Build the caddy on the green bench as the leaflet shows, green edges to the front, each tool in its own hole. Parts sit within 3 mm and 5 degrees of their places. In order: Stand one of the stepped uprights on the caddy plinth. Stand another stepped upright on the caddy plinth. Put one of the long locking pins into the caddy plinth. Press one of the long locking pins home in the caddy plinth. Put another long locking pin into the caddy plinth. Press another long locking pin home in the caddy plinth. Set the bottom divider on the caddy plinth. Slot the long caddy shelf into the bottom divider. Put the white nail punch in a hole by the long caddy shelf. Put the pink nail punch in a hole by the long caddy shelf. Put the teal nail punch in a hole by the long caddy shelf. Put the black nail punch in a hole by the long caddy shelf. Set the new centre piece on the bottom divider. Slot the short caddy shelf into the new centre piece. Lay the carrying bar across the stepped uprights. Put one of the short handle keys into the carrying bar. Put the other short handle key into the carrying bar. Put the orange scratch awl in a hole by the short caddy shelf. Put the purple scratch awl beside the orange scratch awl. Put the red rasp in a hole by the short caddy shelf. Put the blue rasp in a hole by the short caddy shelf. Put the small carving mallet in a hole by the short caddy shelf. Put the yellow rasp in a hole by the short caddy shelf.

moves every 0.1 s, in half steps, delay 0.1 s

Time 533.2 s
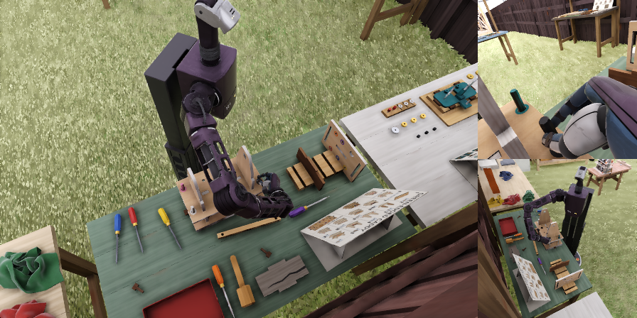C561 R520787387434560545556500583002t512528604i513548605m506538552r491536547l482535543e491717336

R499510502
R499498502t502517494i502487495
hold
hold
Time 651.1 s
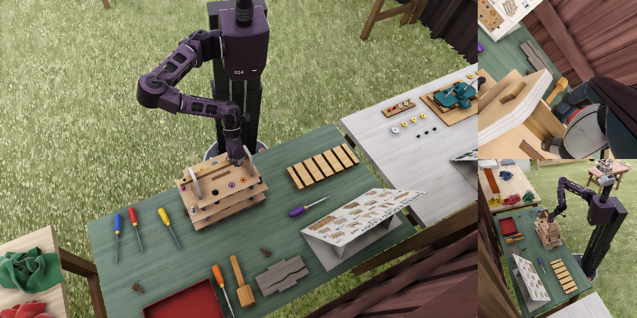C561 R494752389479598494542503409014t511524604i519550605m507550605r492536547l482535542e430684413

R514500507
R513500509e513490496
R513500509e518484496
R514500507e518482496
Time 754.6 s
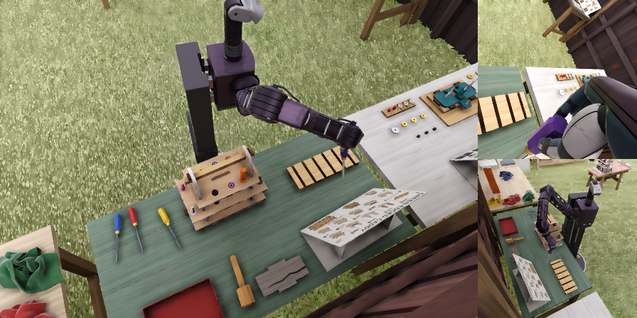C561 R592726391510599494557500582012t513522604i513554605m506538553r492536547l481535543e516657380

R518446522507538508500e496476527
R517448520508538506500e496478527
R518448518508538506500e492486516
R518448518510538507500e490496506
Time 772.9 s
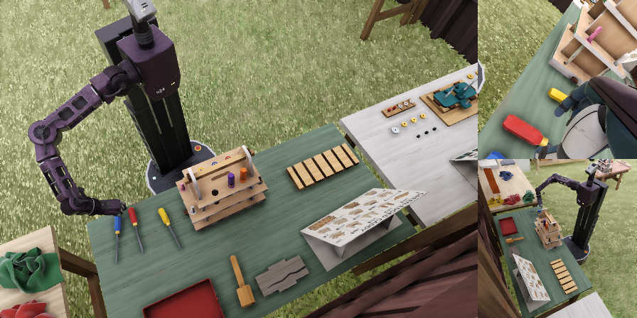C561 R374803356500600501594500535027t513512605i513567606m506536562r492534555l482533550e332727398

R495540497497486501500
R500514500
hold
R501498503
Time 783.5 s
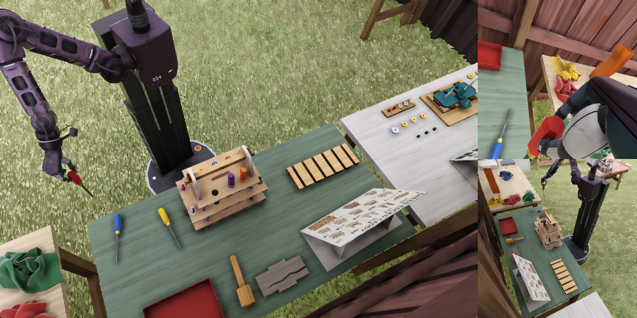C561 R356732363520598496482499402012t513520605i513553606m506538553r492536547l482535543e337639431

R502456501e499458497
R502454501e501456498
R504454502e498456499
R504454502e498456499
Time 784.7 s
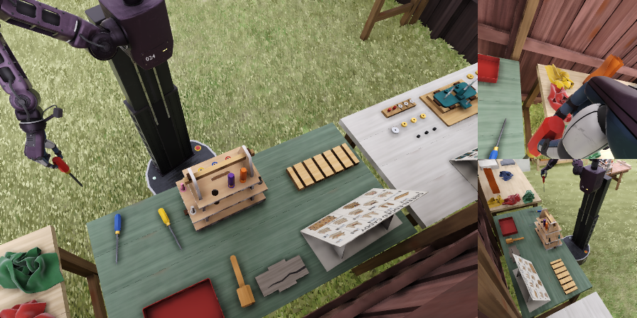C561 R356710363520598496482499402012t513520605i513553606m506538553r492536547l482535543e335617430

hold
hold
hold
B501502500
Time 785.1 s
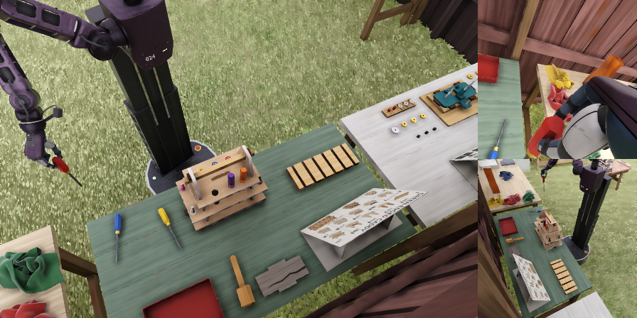C561 R356710363520598496482499402012t513520605i513553606m506538553r492536547l482535543e335617430

B503507499
B506513498
B509520497
B512527496
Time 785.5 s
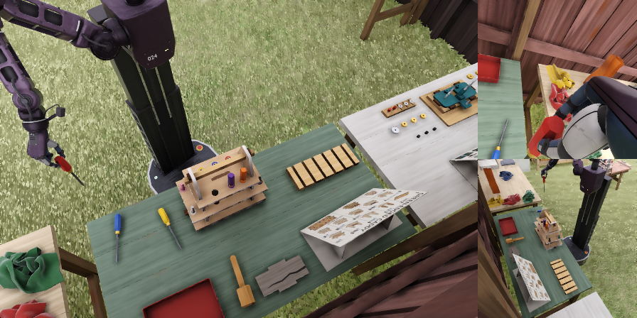C561 R361710366520598496481499402012t513520605i513553606m506538553r492536547l482535543e340617432

B515533495
B517538494
B520544493
B522549492
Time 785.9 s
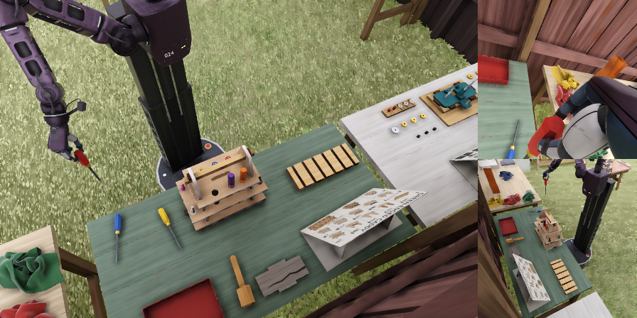C561 R378710372520598495480499402012t513520605i513553606m506538553r492536547l482535543e356617438

B524553492
B525556491
B527560491
B528563490
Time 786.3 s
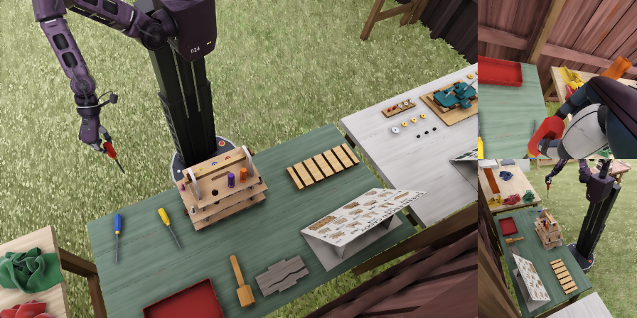C561 R401710380520598495477499403012t513520605i513553606m506538553r492536547l482535543e381617447

B529564490
B529565490
B530566490
B530566490
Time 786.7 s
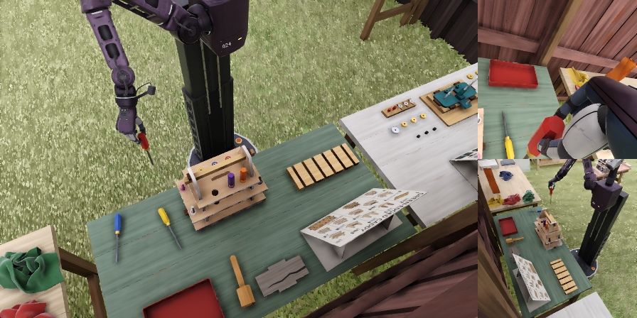C561 R425710387520598494474499403012t513520605i513553606m506538553r492536547l482535543e409617456

B529564490
B528563490
B528561490
B527559491
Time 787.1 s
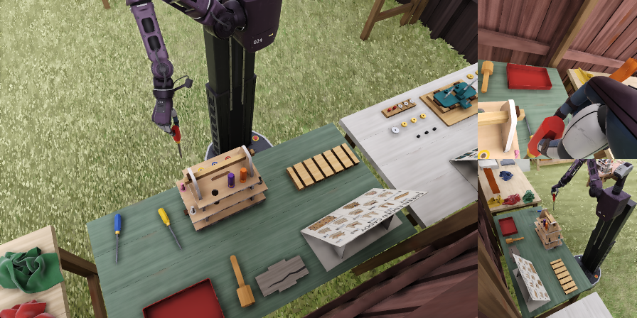C561 R450710395519598494471499404012t513520605i513553606m506538553r492536547l482535543e437617463

B524554492
B522550492
B520545493
B518540494
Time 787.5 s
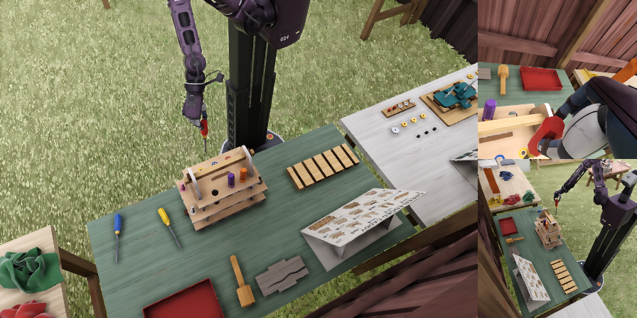C561 R472710400519598493469499405012t513520605i513553606m506538553r492536547l482535543e459617469

B515534495
B513528495
B510523496
B507516498
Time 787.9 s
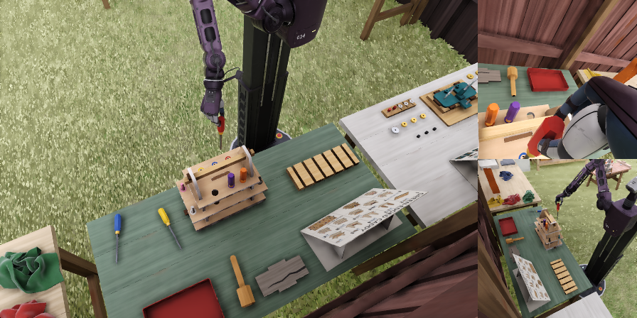C561 R484710403519598493468499405012t513520605i513553606m506538553r492536547l482535543e473617472

B504509499
hold
hold
hold
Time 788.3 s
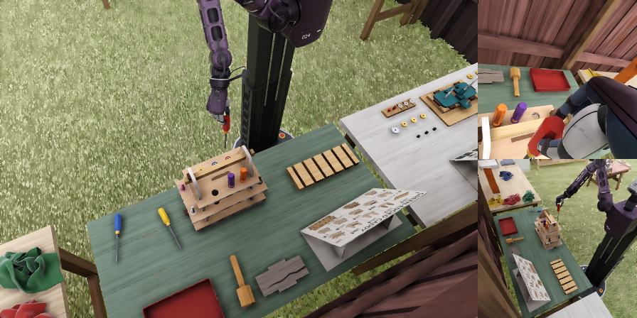C561 R486710403519598493468499405012t513520605i513553606m506538553r492536547l482535543e475617473

hold
hold
hold
hold
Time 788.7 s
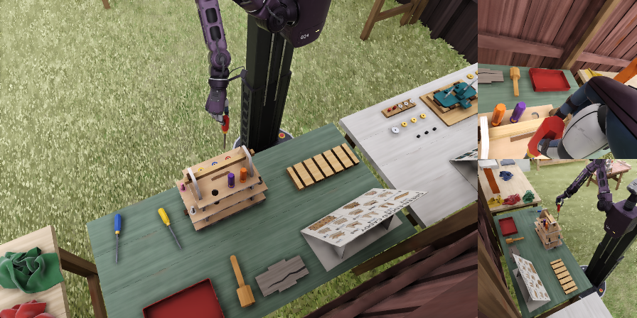C561 R486710404519598493468499405012t513520605i513553606m506538553r492536547l482535543e475617473

hold
R503520495
R506540492
R507552490
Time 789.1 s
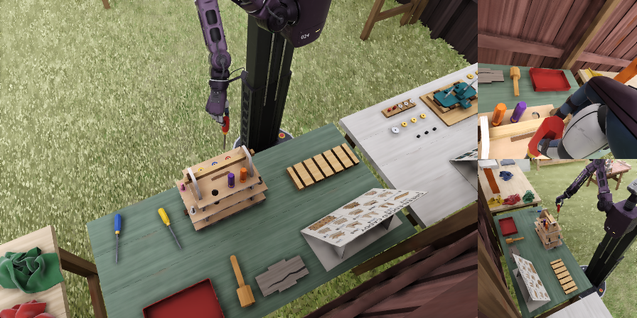C561 R486713403519598493468499405012t513520605i513553606m506538553r492536547l482535543e472621471

R507546490
R507528495500502500500
R505510498
hold
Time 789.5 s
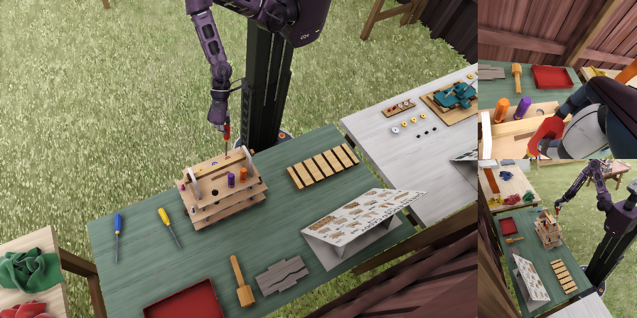C561 R487720401519598493467500406012t513520605i513553606m506538553r492536547l482535543e468627468

hold
hold
hold
hold
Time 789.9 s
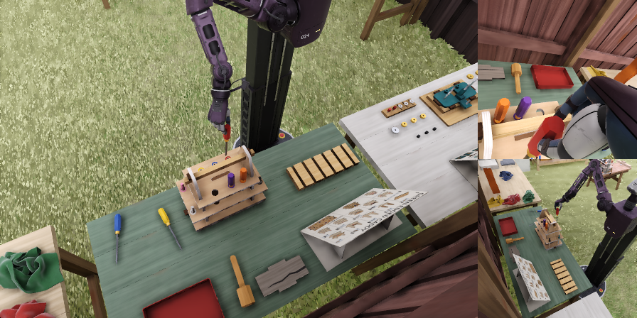C561 R487720401519598493467499406012t513520605i513553606m506538553r492536547l482535543e468627468

R500498500
hold
hold
hold
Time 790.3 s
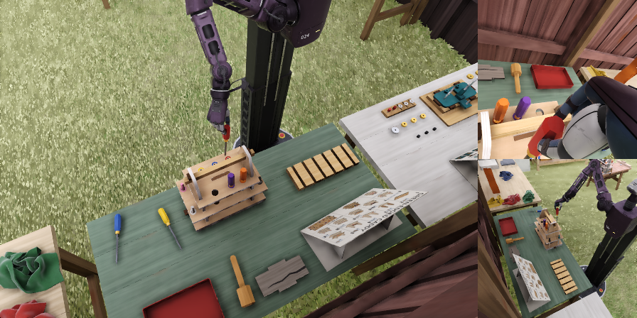C561 R486720401519598493467499406012t513520605i513553606m506538553r492536547l482535543e468627468

R515504492
R527506487
R523506489
hold
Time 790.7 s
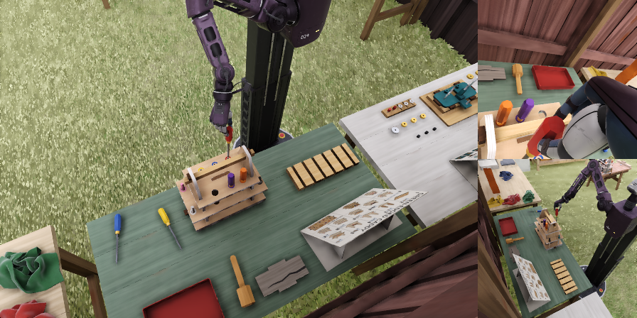C561 R489721399519598493467499406012t513520605i513553606m506538553r492536547l482535543e468628465

hold
hold
hold
hold
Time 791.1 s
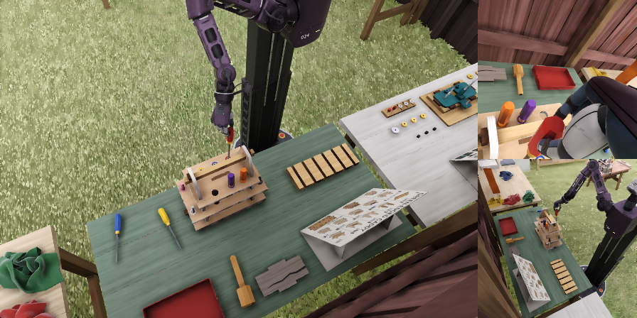C561 R489721400519598493467499406012t513520605i513553606m506538553r492536547l482535543e468629465

R503500499
R503506499
R502510501t501514496i502489497
R502510501
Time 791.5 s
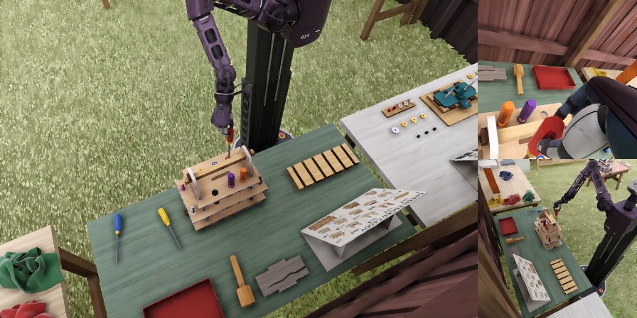C561 R489722399519598493467499406012t513520605i513553606m506538553r492536547l482535543e467630465

R502510501
R502510501
R502510501
R504498502
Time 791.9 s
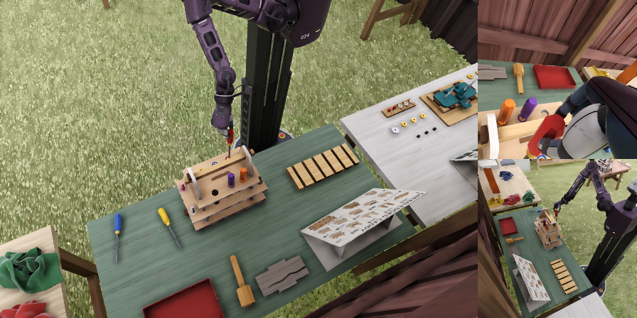C561 R489724399519598492467499406011t513522604i513554606m506538553r492536547l482535543e466632464

hold
hold
R503500499
hold
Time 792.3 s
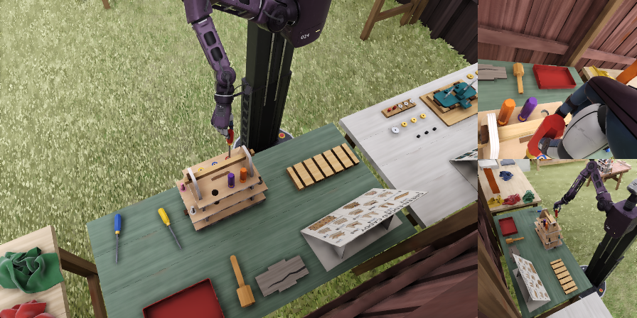C561 R489723399519598493467499406012t513522604i513554606m506538553r492536547l482535543e466631464

hold
R502494501
R502488501
R503484499
R504486500
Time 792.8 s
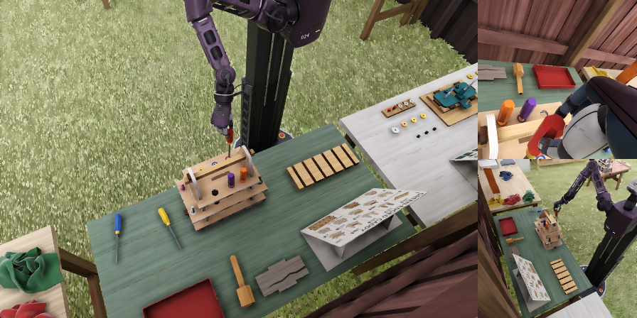C561 R489722399519598493467499406012t513522604i513554606m506538553r492536547l482535543e467630465

R504490502
hold
hold
hold
R501502498t500512497i501486496
